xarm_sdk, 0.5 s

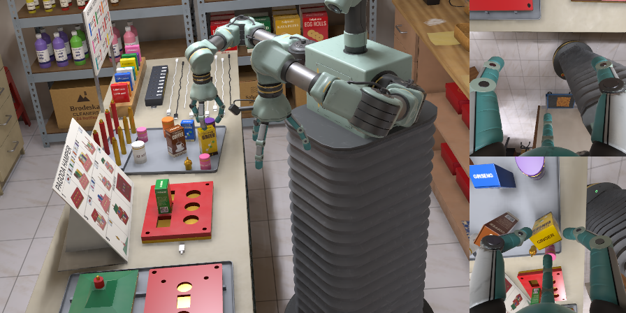R 294 -453 129, 0 0 -100, -31 95 0, 57, tips 0 -37 147, 31 18 146, -32 18 147. L 422 162 329, 0 0 -100, 0 -100 0, 142, tips 0 82 147, 71 -41 147, -71 -41 147. Base. Camera 1207 1390 1124, -42 -77 -49, -85 52 -8
right.set_servo_cartesian([294.1, -452.9, 128.9, 179.8, 0.0, -162.2])
right.set_gripper_position(343)
right.move_thumb(0.0, -37.1, 147.0)
right.move_index(31.3, 18.5, 146.3)
right.move_middle(-31.7, 18.1, 146.7)
left.set_servo_cartesian([422.1, 161.5, 328.8, -179.9, 0.1, 0.1])
left.set_gripper_position(850)
left.move_thumb(0.0, 82.0, 146.6)
left.move_index(71.1, -41.0, 146.5)
left.move_middle(-71.1, -41.0, 146.5)
base.move(0.0, 0.0, 0.0)

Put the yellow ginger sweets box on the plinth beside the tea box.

right.set_servo_cartesian([296.7, -450.6, 102.8, 179.8, 0.0, -161.7])
right.set_gripper_position(341)
right.move_index(31.4, 18.7, 146.3)
right.move_middle(-31.6, 18.1, 146.8)
left.set_servo_cartesian([422.0, 161.5, 329.0, -180.0, 0.1, 0.0])
